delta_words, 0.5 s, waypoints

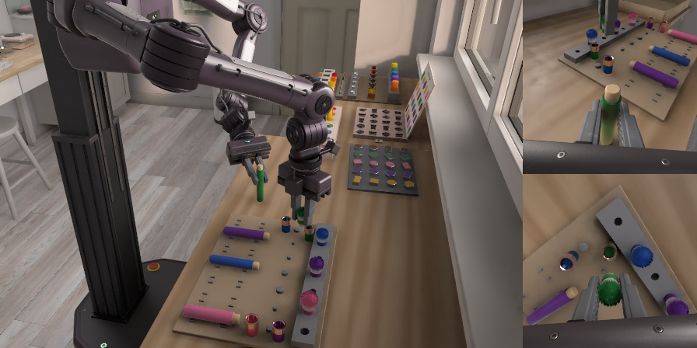R 89 608 871, 0 100 0, 72 0 -69, 23. L -5 623 1066, 33 42 -84, -93 0 -37, 17. Base. Camera 692, 0 50 87, 100 0 0

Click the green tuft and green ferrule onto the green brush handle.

R right 19 down 8 away 20 tipaway 0 close 23 L right 0 close 17 B500500500
